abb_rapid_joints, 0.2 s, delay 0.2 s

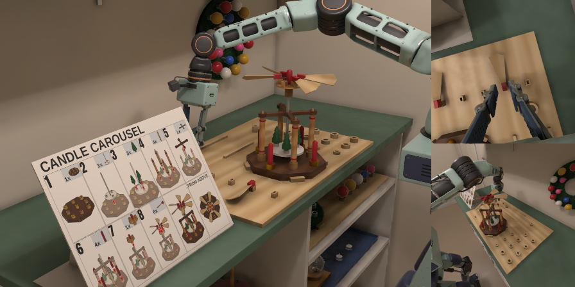R joints 9 69 57 62 -43 65 -52, 646 243 91, 0 23 -97, 100 0 0, 28. Torso joints 415. Base. Camera -272 1395 649, 55 -76 -35, -81 -59 0
MoveAbsJ [9.1,68.5,56.6,62.5,-43.3,65.0,-52.1], vmax, fine, tool0;
g_MoveTo 27.6;
Set_torso [415.3];
Set_base [0.0,0.0,0.0];

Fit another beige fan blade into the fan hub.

MoveAbsJ [8.9,70.1,55.4,62.9,-43.9,62.8,-52.1], vmax, fine, tool0;
Set_base [-0.1,0.0,0.0];
